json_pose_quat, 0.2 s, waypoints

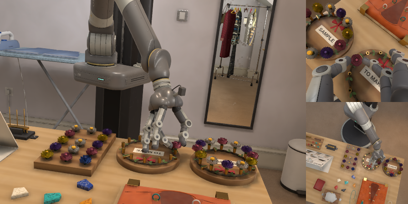R 342 546 71, 27 49 -83, 89 -46 2, 29, tips 0 -28 175, 30 96 176, 0 24 178, -30 95 176. Camera 1175 916 453, -84 -47 -28, -50 86 8
{"arm": {"position": [0.342, 0.546, 0.071], "rotation": [0.145, -0.816, -0.499, -0.254], "gripper": 0.029, "thumb": [0.000, -0.028, 0.175], "index": [0.030, 0.096, 0.176], "middle": [0.000, 0.024, 0.178], "ring": [-0.030, 0.095, 0.176]}}

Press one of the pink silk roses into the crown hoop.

{"arm": {"position": [0.342, 0.546, 0.063], "gripper": 0.013, "thumb": [0.000, -0.012, 0.169], "middle": [0.000, 0.001, 0.169]}}
